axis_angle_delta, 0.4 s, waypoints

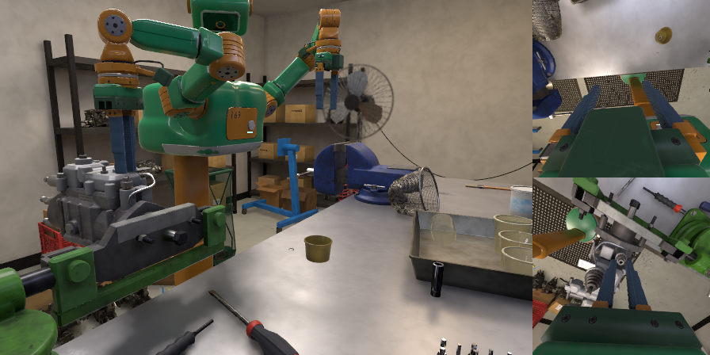R 203 -409 251, 0 0 -100, 40 -92 0, 17. L 325 149 366, 1 0 -100, 0 -100 0, 80. Camera 747 -745 340, -57 80 -18, 82 58 0

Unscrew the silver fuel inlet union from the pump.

right position: -0.1 0.0 0.0; rotation: 0.00 0.00 -1.00 34.9
left position: 0.0 0.0 0.0
